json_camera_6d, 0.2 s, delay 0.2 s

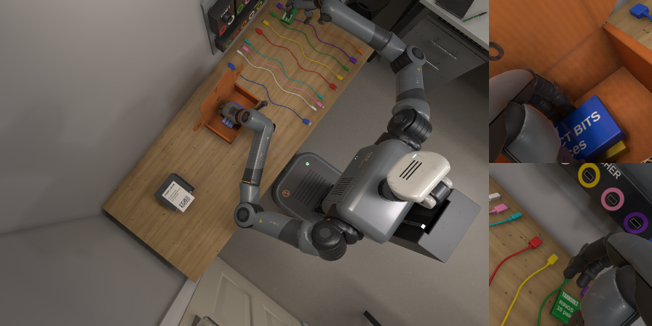R 224 -610 1181, 0 8 100, -89 -46 4, 58, tips 17 10 123, 27 84 125, 6 84 124, -16 85 121. L -48 -215 1236, -1 8 100, 82 57 -4, 50, tips 17 -14 123, 27 -80 125, 6 -80 125, -15 -79 121. Base. Camera 2068, 0 -8 -100
{"right": {"position": [0.224, -0.610, 1.181], "rotation": [-0.460, 0.885, -0.073, -0.888, -0.459, 0.037], "gripper": 0.058, "thumb": [0.017, 0.010, 0.123], "index": [0.027, 0.084, 0.125], "middle": [0.006, 0.084, 0.124], "ring": [-0.016, 0.085, 0.121]}, "left": {"position": [-0.048, -0.215, 1.236], "rotation": [0.568, -0.820, 0.075, 0.823, 0.567, -0.038], "gripper": 0.050, "thumb": [0.017, -0.014, 0.123], "index": [0.027, -0.080, 0.125], "middle": [0.006, -0.080, 0.125], "ring": [-0.015, -0.079, 0.121]}, "base": [0.000, 0.000, 0.000]}

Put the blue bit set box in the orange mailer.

{"right": {"position": [0.246, -0.664, 1.185], "rotation": [-0.454, 0.889, -0.066, -0.891, -0.453, 0.033], "gripper": 0.058, "thumb": [0.017, 0.010, 0.123], "index": [0.027, 0.084, 0.125], "middle": [0.006, 0.084, 0.124], "ring": [-0.016, 0.085, 0.121]}, "left": {"position": [-0.048, -0.215, 1.237], "rotation": [0.569, -0.819, 0.074, 0.822, 0.567, -0.043], "gripper": 0.035, "thumb": [0.018, -0.026, 0.123], "index": [0.027, -0.073, 0.124], "middle": [0.006, -0.077, 0.124], "ring": [-0.015, -0.078, 0.121]}, "base": [0.000, 0.000, 0.000]}
